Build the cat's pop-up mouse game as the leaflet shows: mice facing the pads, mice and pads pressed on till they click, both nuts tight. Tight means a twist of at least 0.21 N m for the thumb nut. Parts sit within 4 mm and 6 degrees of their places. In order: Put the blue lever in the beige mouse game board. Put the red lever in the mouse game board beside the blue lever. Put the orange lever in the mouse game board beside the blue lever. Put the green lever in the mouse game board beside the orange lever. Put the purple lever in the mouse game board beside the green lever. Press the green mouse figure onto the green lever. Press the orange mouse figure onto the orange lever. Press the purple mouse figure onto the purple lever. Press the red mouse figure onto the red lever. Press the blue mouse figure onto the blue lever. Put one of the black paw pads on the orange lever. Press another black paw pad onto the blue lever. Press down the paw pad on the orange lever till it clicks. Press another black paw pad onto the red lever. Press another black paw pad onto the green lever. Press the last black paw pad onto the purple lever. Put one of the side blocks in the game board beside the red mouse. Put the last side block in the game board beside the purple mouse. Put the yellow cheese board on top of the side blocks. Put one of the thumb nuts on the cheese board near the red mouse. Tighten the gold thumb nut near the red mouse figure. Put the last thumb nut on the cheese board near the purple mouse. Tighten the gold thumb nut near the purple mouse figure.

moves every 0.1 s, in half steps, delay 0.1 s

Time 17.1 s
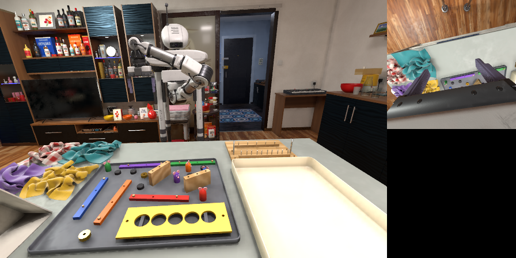C519 R431525486500600500600500500110e513507486

hold
B504498504
B515494513
B529488525
B542483536
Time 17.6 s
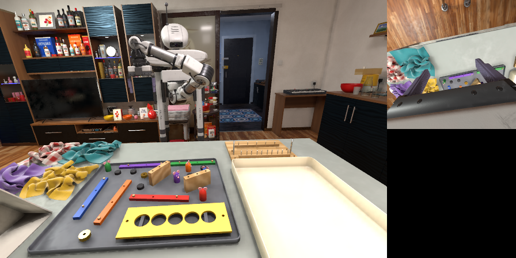C519 R433524481500600499600500503110e514507484

B550479543
B553478546
B551479544
B545482539
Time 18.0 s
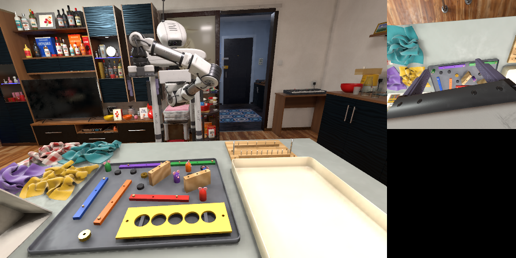C519 R443525455500600500599500515110e522507470

B535486530
B522491519
hold
hold
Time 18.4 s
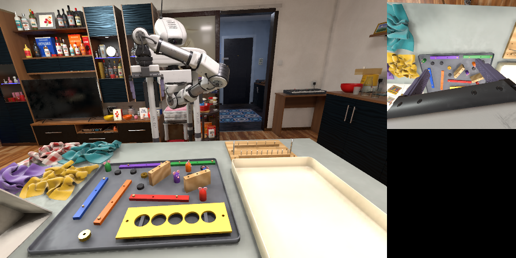C519 R451525439500600500597500523110e530507459

hold
hold
hold
hold
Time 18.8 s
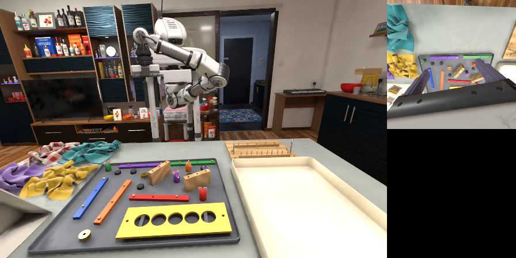C519 R451525441500600500597500523110e530507459

hold
E496500
E477500
E450500
E431499
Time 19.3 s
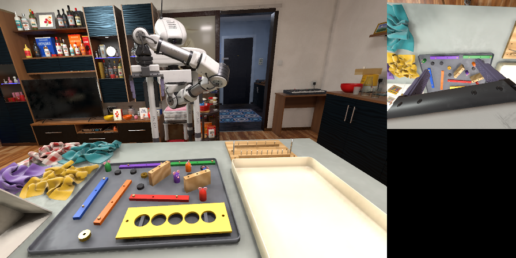C519 R451525440500600500597500523110e530507459

E432499
E454500
hold
hold
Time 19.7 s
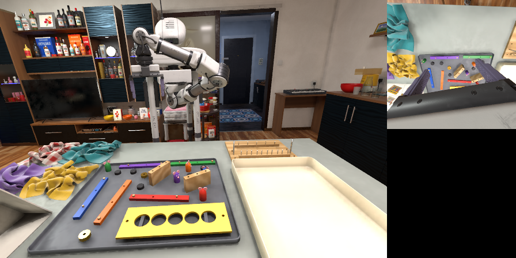C519 R451525440500600500597500523110e530507459

hold
hold
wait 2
R493510488500486500460e499482510
R483520473500470500460e495474512
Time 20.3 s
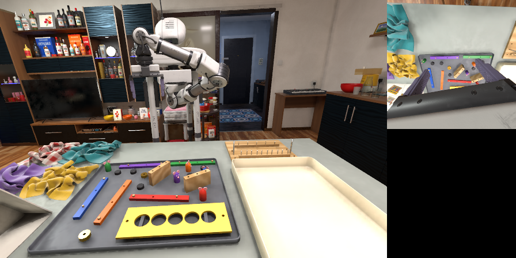C519 R451525440500600500597500523110e530507459

R472532456500452500460e484474501
R463542442500438500460
R458550430500426500460
R454556421498418500463e456492471
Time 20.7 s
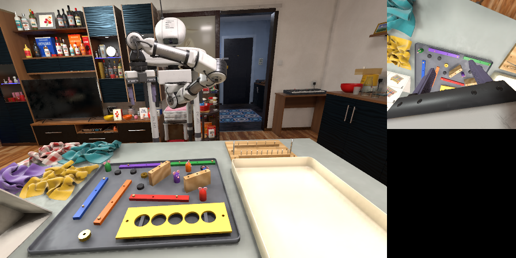C519 R445531432500600500584500554073e526501460

R450558419498416502500e451524451
R448560419498416502500e447532447
R448562419500414500500e442518455
R448560419498414500500e440524455
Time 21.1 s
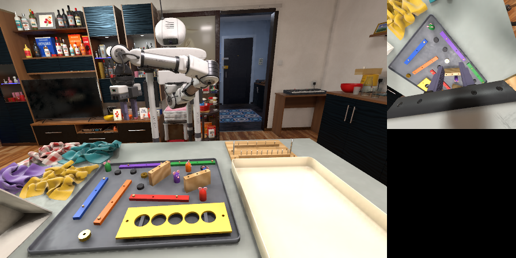C519 R435543414500600500538500593036e516504451

R449558417498414500500e439538453
R451560417498416502500
R450560419498416500500
R448560419498414500500
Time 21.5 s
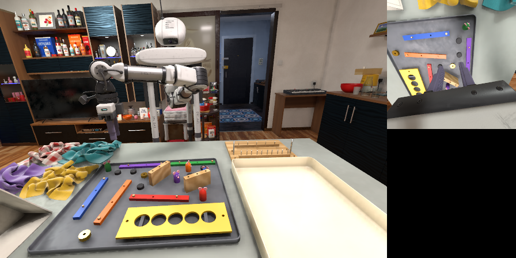C519 R424556397500600500475499597036e502510441

R448560419498414500500
R450562421498414500500
R458562434498414500500
R467562450498416500500
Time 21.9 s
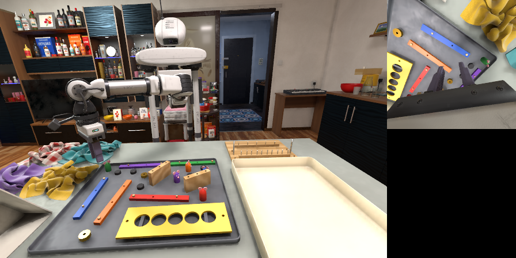C519 R414569379500600500422500563036e485515435

R480556467498426502500
R489548483498436502500
R496534494498452500500
R498522500498468500500
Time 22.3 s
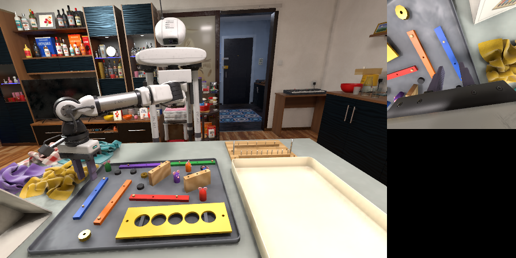C519 R409580371499600500401499512036e476522432

R498510500500484500500
hold
R500500500500500500500
hold
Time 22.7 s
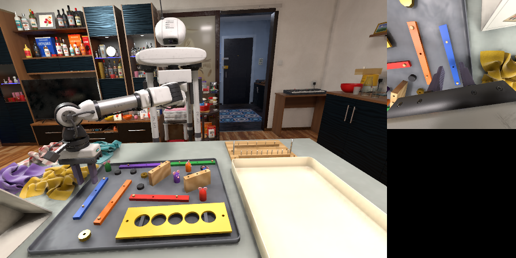C519 R409583371499600500400499496036e476523432

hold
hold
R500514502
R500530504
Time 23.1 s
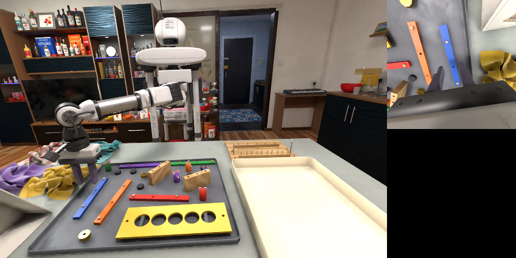C519 R409583371499600500400499497036e476523432

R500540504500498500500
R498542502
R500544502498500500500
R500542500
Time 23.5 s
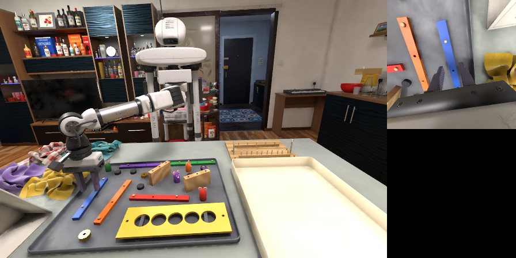C519 R409592372499600500400499496036e477526431

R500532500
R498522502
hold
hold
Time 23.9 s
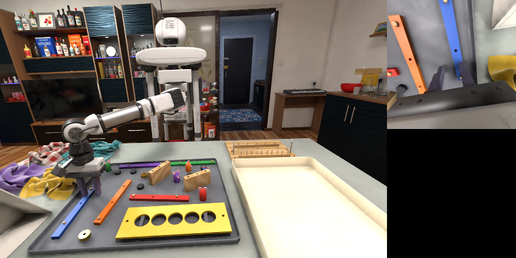C519 R409596372499600498400498496036e478528431

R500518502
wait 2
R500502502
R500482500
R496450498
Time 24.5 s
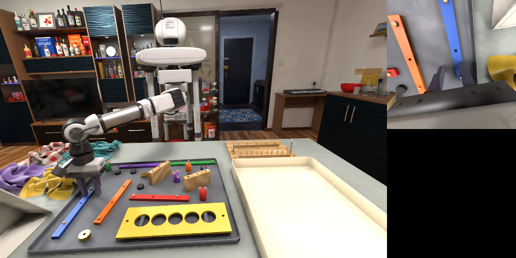C519 R409596372498600499400498496036e478528431

R494428494
R487444485
R481472477
R479490479
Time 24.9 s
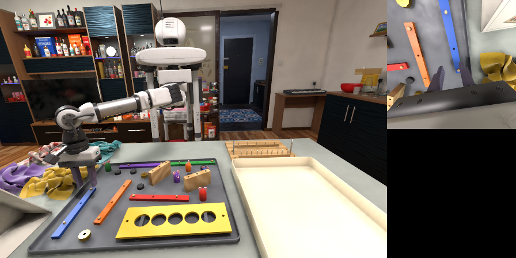C519 R407585370499600499400499496036e474524432

R487498485
R494500494
R498500498
hold
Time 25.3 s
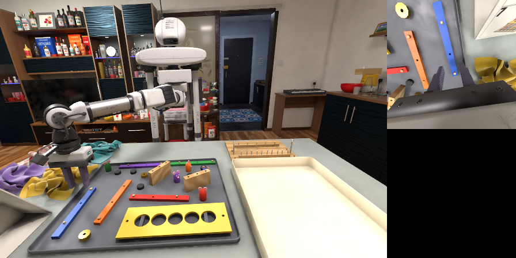C519 R404583367499600499400499496036e468525432

hold
hold
R500516500
R500532500
R500542500
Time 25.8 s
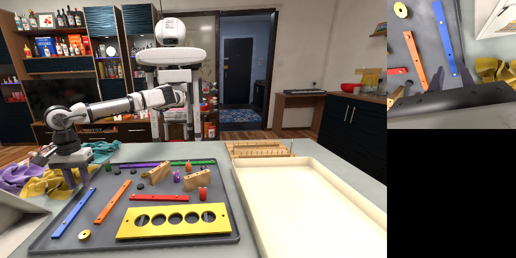C519 R404586367499600499400499496036e468525432

R500540500
R500540500
R500540500
R500532500
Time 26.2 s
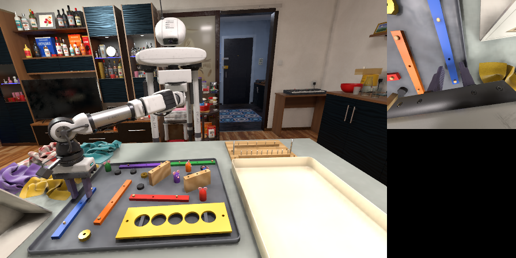C519 R404594367499600499400499496036e469529431

R500522500
R500510500
hold
hold
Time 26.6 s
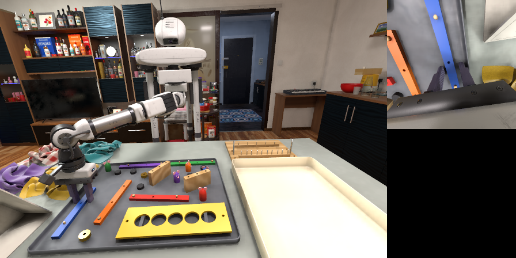C519 R404598367499600499400499496036e469532431

hold
hold
R500500500500498500464
hold
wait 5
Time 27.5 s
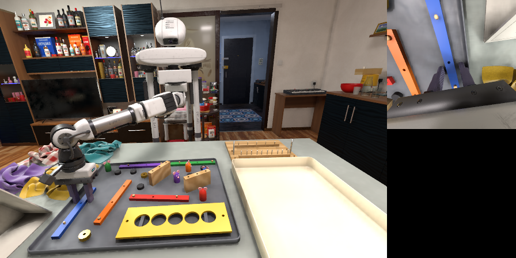C519 R404598367499600499400499495036e469532431

hold
hold
hold
R500492500
R500480500
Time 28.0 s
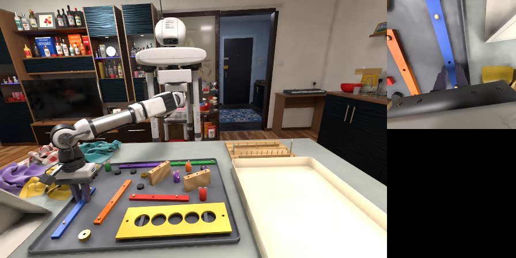C519 R404598367499600499400499495019e469532431

R500458498
R500438498
R510420505
R529408516
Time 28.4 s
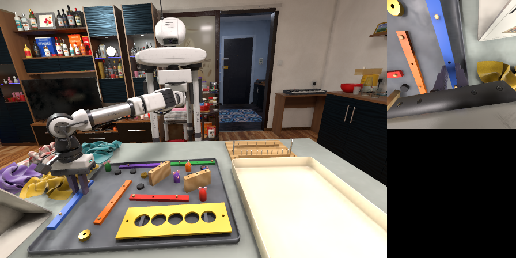C519 R404588367499600499400499495019e469528431

R558420529502502500500
R590452543
R609480552
R615496556
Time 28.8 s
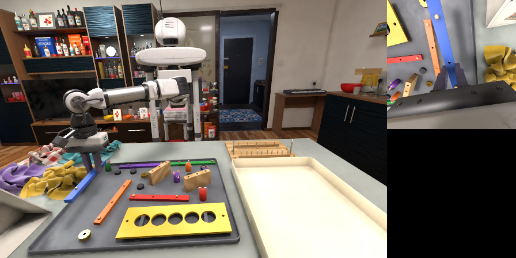C519 R419574374499600499400499496019e483517434

R615500558
R615500558502502500500
R615500558e615508554
R615500558e611516560
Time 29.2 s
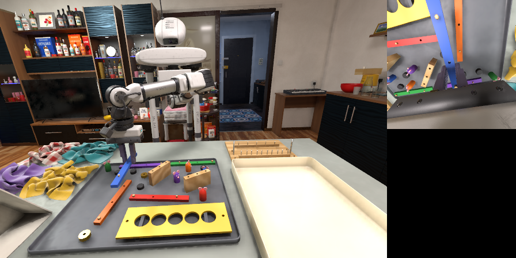C519 R444573386499600499400499497019e510512444

R615502556e602508570
R615500558502502500500
R615500558
R615500556
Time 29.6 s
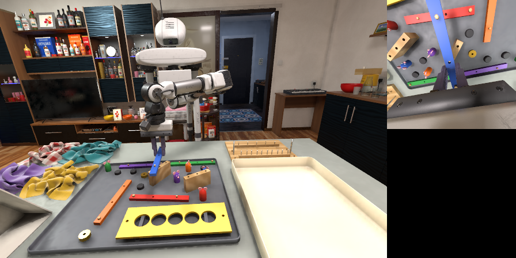C519 R468574399499600499400499498019e533513459

R615502556
R615500558
R615500558502502500500
R615500556
